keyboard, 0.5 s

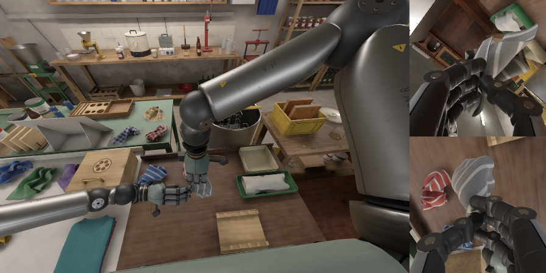R -23 467 242, 0 100 0, -6 0 -100, 0, tips 0 -3 142, 23 0 144, 0 11 148, -23 -1 144. L -72 558 220, 98 17 11, -19 61 77, 0, tips 0 11 146, 23 0 146, 0 -6 148, -23 -3 147. Base. Camera 776, 0 73 69, 100 0 0

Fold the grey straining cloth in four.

L> thumb 0 -5 -2 index 0 2 -1 middle 0 4 -1 ring 0 3 -1
